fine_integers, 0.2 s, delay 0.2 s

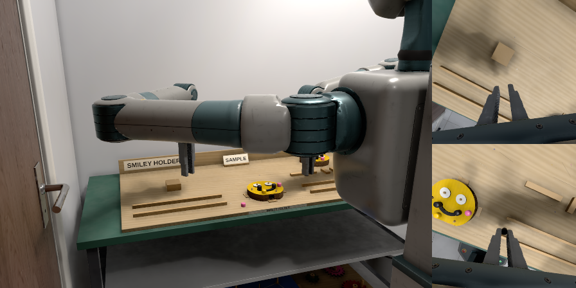R 475 -50 903, -1 -1 -100, 18 -98 1, 13. L 588 348 918, -1 -1 -100, 55 -84 0, 21. Base. Camera -504 631 1334, 91 -32 -28, -34 -94 -1
47509,-5029,90266,31209,2782,-177,1332,58842,34759,91803,30044,8969,-139,2060,0,0,0

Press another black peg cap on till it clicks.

50769,6747,89936,31014,4762,24,0,60164,37519,91847,30079,8973,-10,2060,4,-4,0
